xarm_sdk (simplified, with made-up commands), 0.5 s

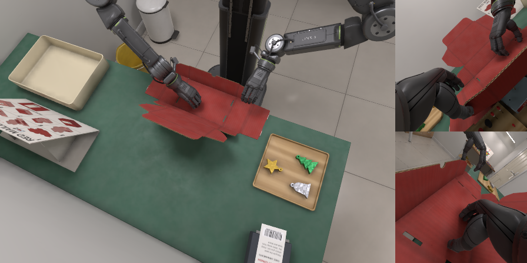R 393 -47 15, 1 -1 -100, 6 100 -1, 53, tips 13 7 105, 17 72 105, 4 71 105, -10 72 102, -23 74 92. L 322 171 65, 37 -6 -93, -91 16 -38, 45, tips 13 -10 104, 18 -68 106, 3 -68 105, -10 -68 102, -23 -70 92. Base. Camera 778 244 869, -29 -22 -93, -40 91 -9
right.set_servo_cartesian([393.0, -47.3, 15.1, -179.4, 0.3, 176.4])
right.set_gripper_position(555)
right.move_thumb(12.8, 6.6, 104.6)
right.move_index(17.5, 72.1, 105.2)
right.move_middle(3.5, 71.4, 105.0)
right.move_ring(-10.1, 71.9, 101.7)
right.move_little(-23.0, 73.6, 92.1)
left.set_servo_cartesian([322.4, 170.9, 64.7, -157.7, 0.1, -100.1])
left.set_gripper_position(474)
left.move_thumb(12.7, -10.3, 104.2)
left.move_index(17.6, -67.6, 105.7)
left.move_middle(3.0, -68.1, 104.8)
left.move_ring(-10.3, -68.3, 101.9)
left.move_little(-23.3, -69.7, 92.0)
base.move(0.0, 0.0, 0.0)

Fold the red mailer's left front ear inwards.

right.set_servo_cartesian([392.5, -49.1, 7.4, -178.0, -0.1, 176.5])
right.set_gripper_position(608)
right.move_thumb(12.7, 7.1, 104.3)
right.move_index(16.7, 70.5, 105.3)
right.move_middle(3.5, 82.5, 107.1)
right.move_ring(-10.1, 72.0, 101.7)
right.move_little(-23.1, 73.2, 92.1)
left.set_servo_cartesian([359.9, 139.3, 81.5, -148.9, 0.2, -100.1])
left.set_gripper_position(462)
left.move_thumb(12.5, -11.1, 104.2)
left.move_middle(3.1, -67.5, 105.1)
left.move_ring(-10.2, -68.2, 102.0)
left.move_little(-23.3, -69.5, 91.6)
base.move(0.0, -0.1, 0.0)
